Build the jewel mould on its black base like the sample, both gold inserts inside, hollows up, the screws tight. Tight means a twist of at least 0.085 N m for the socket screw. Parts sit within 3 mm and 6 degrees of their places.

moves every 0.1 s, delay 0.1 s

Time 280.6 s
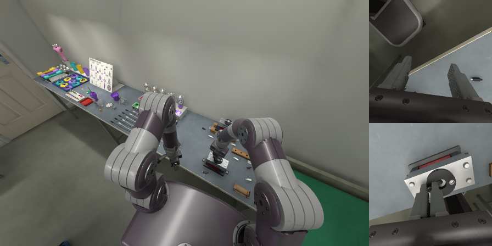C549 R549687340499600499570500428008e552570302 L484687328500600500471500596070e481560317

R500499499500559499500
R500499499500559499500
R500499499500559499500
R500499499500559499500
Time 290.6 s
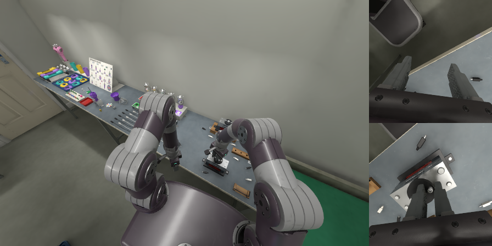C549 R549687340500600500423500564018e552571302 L484687328500600500471500596070e481560317

R500499499500441501500
R500500499500440500500
R500500499501440500500
R500499499500440501500
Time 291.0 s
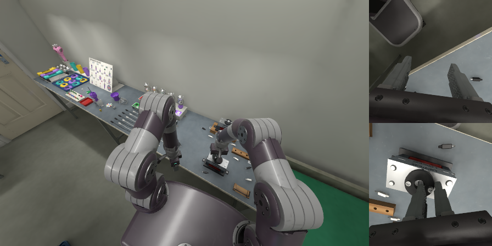C549 R549687340500600500401500484018e552571302 L484687328500600500471500596070e481560317

R500499499500440501500
R500499499500440501500
R501499498501440500500
R501499499501440500500
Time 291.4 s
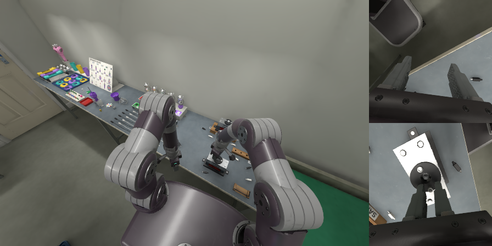C549 R549687340499600499439499420018e552571302 L484687328500600500471500596070e480560317

R500499499500440500500
R500499499500441501500
R500499499500440501500
R500500499500440501500
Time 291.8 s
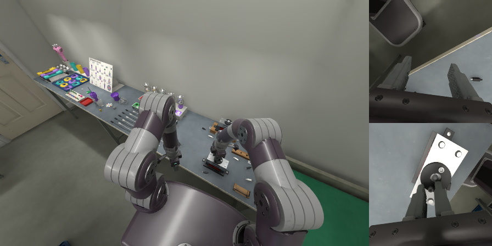C549 R549687340500600499531500405018e552571302 L484687328500600500471500596070e481560317

R500499499501440500500
R500499498501440501500
R500499498500444501500
R500499499500464500500
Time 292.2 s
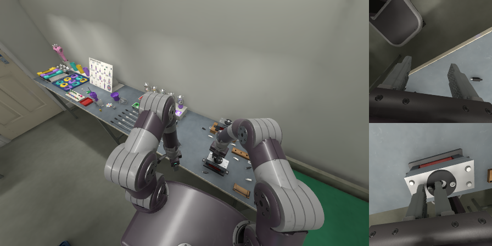C549 R549687339499600499592500460018e552571302 L484687328500600500471500596070e481560317

hold
hold
hold
R501500499500524500481
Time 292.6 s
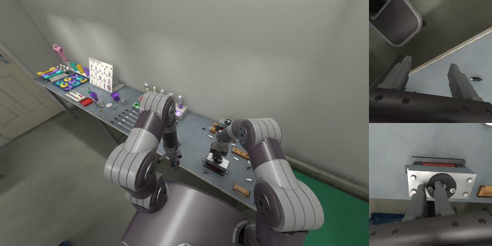C549 R549687340500600500596500472018e552571302 L484687328500600500471500596070e481560317

R501500499500548500500
R500499499500559500500
R500499499500560499500
R500499499500560499500
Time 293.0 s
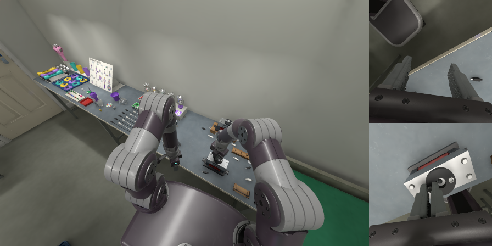C549 R549687340500600500550500413008e552571302 L484687328500600500471500596070e480560317

R500499499500559499500
R500499499500560500500
R500499499500560500500
R500500499500560499500
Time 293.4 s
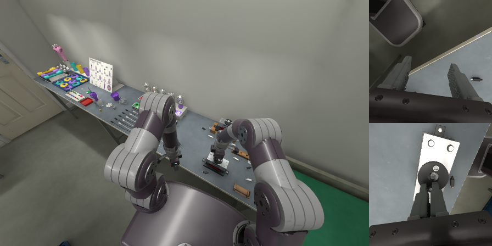C549 R549687340499600500467500405008e552571302 L484687328500600500471500596070e480560317

R500500499500560499500
R500500499500560500500
R500500499500560500500
R500500499500560500500
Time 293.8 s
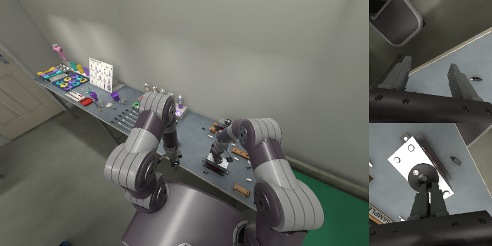C549 R549687340500600500407500463008e552571302 L484687328500600500471500596070e481560317

R500500499500560500500
R500500499500559500500
R500500499500559500500
R500500499500560499500
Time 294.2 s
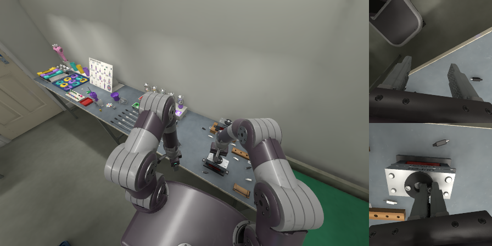C549 R549687340500600500412500547008e552571302 L484687328500600500471500596070e480560317

R500500499500560499500
R500500499500560500500
R500500499500559500500
R500500499500560500500
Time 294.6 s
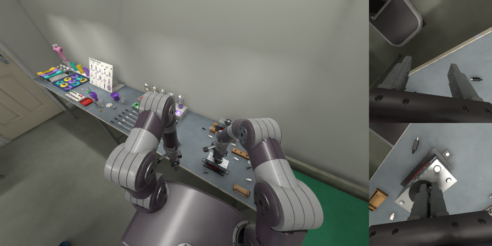C549 R549687340500600500478500598008e552571302 L484687328500600500471500596070e480560317

R500500499500560499500
R500500499500559499500
R500500499500559499500
R500500499500560500500
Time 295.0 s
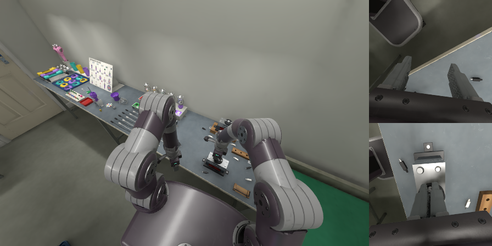C549 R549687340500600499550501586008e552571302 L484687328500600500471500596070e481560317

R500500499500556499500
R500500499500536499500
hold
hold
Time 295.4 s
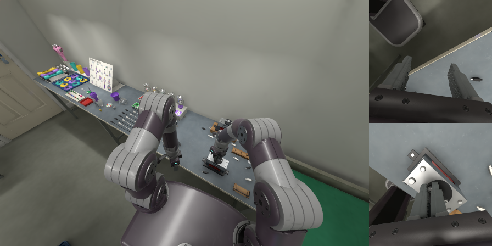C549 R549687340500600499592500539008e552571302 L484687328500600500471500596070e481560317

hold
R500500499501487500510
R500500499501464501500
R500500499500447501500
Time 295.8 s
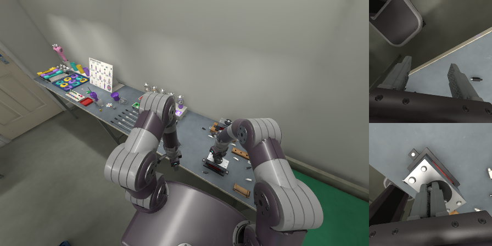C549 R549687340500600500586500550018e552571302 L484687328500600500471500596070e481560317

R500499500500441501500
R500499500500440501500
R500499499500440501500
R500499498501440500500
